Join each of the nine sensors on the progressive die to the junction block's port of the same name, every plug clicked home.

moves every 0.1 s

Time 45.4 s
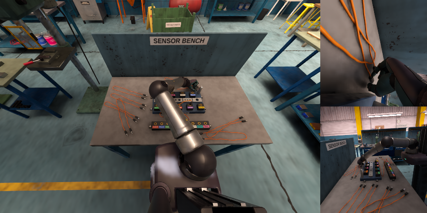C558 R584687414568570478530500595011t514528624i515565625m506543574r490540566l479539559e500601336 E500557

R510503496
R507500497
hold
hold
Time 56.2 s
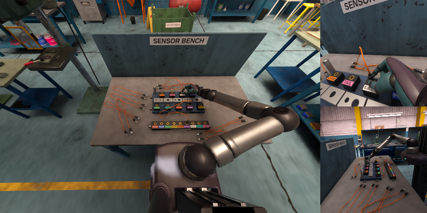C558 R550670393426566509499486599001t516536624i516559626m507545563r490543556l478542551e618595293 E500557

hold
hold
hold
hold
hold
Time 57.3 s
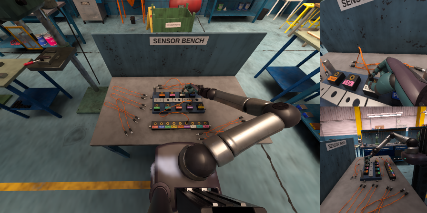C558 R550670393426566506499490600006t515533624i516563626m507545563r490543556l478542551e616590295 E500557

R499499499m500497504r500500504l501498505
Rt500497500i499502499m500499507r500499504l500499503
Ri499500500m500500506r500497504l501498505
R503495499m500500503r500498504l501499504
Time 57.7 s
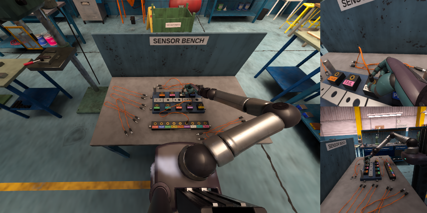C558 R550669393426566506499490600011t515529624i515566625m507543570r490540561l478540556e616590295 E500557

R509487498m500501504r500499505
R512474499500500499500i500499500m500500502l500500502
R511459500499501498500m499501503e485457494
R502447503m499500502l500500501e477447496
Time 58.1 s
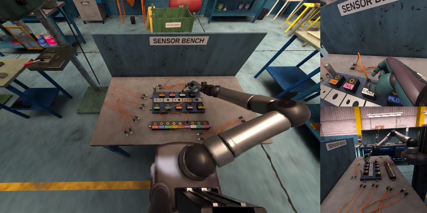C558 R553663393426567506499490600010t515529624i515565625m507543572r490540565l479539559e614583293 E500557

R490441507498502497500e469442499
R475445513498502497500e465448506
R460455520498502497500
R448469525498502497500
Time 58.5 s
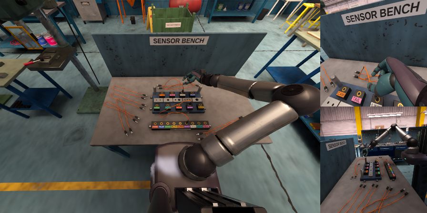C558 R545643398429570506502493600010t515529624i515565625m506543574r490540566l479539559e603565295 E500557

R442482529498503497500
R439493530498503496500
R439501530498503496500
R441511528498503496500
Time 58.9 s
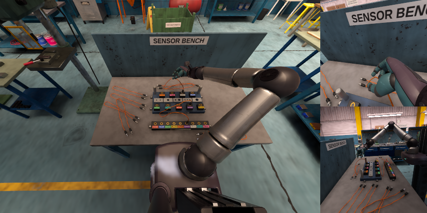C558 R526641409432573506504496600010t515529624i515565625m506543574r490540566l479539559e590559306 E500557

R445523527
R453537522499502497500
R463550517498502497500
R474558512498503496500
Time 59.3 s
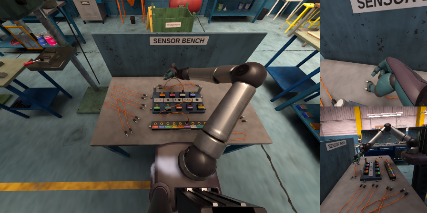C558 R510654416435576506506498600010t515529624i515565625m506543574r490540566l479539559e580565320 E500557

R481561509498503496500
R487558506
R491550504499502498500
R494540502
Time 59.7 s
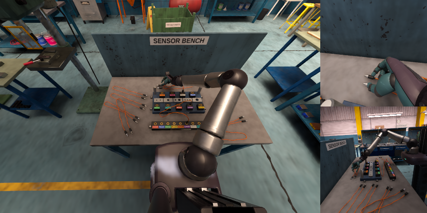C558 R506673419437578506509500600010t515529624i515565625m506543574r490540566l479539559e578580330 E500557

R497530500500501499500
R498520499
R500510499
hold
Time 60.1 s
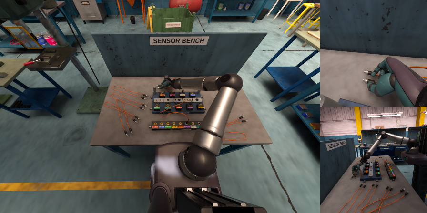C558 R505680419438578506509500600010t515529624i515565625m506543574r490540566l479539559e580588332 E500557

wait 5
R501500499
hold
hold
R499504499500499500500
R497509498
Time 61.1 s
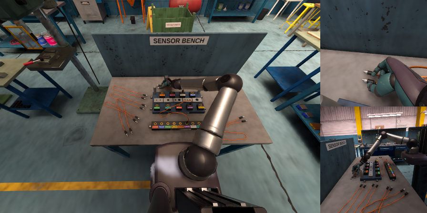C558 R505681419438578506509500600010t515529624i515565625m506543574r490540566l479539559e580588333 E500557

R495514498500498500500
R495515499500498500500
R497514499
R498510499
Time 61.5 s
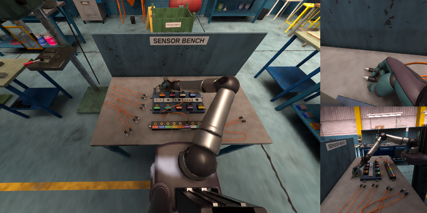C558 R504685419438578505507500600010t515529624i515565625m506543574r490540566l479539559e580593334 E500557

R499506499
hold
Rm500501501
hold
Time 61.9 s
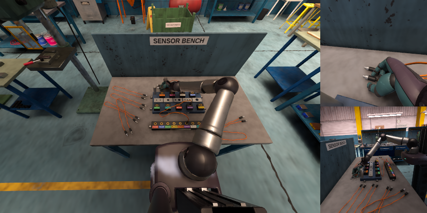C558 R504687419438578505507500600010t516529624i515565625m506543574r490540566l479539559e580595334 E500557

hold
hold
Rt498500501
Rt499504500i500495500
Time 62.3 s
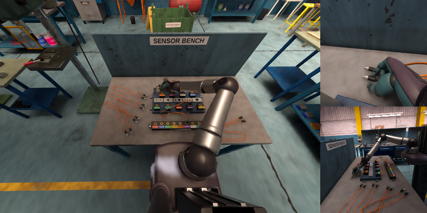C558 R504687419438578505507500600010t516529624i515565625m506544574r490540566l479539559e580594335 E500557

hold
Rt499506500i500495500
Ri500501500
Rt499504500i500501500
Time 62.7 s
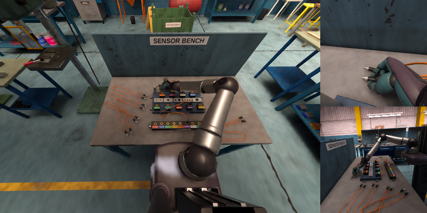C558 R504687419438578505507500600004t516534625i516562626m506544575r490540566l479539559e580594334 E500557

Rt499505500
Rt499506500
Rt499502499i500498499
Rt499508497i501491498m500499498r500500499l500500499
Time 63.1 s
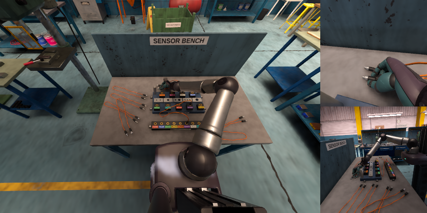C558 R504687419438578504507500600003t517536625i516563626m506544575r490540566l479539559e580594335 E500557

Rt499515494i502484495m500500497r500500497l500500497
Rt500519493i503481494m500500497l501500497
Rm500500497r500500497
R500501499m500500497r500500497l501501498
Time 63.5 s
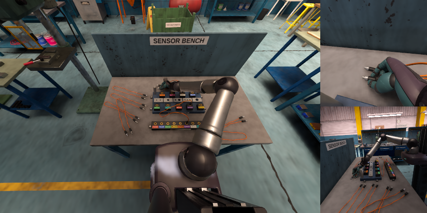C558 R504687419438578505507500600001t517537624i516560626m506544572r490540563l479539557e580595334 E500557

R500501500m500500497l500500498
R500501501m500500497r500500497l500500498
R500501502m500500497r500500497l500500498
hold
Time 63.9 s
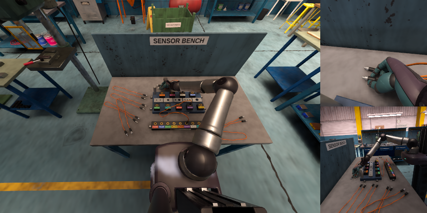C558 R504687419438578504507500600001t517536625i516560625m506544568r491540559l479540554e580594335 E500557

R500500501m500500497r499501498l500501498
R500498500
R500496500m500500497r500501498l500501498
R500492500
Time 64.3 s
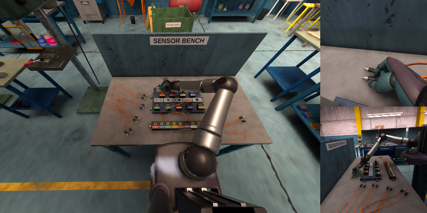C558 R504687420438578504507500600001t516536624i516560626m506545565r490541557l478541552e579594335 E500557

R500487499t500513496i501488496m500501497r500501499l500501499
R500485498t499509497i500492497r499502499
R500485498m500500499r499502500
R500489499m500499501
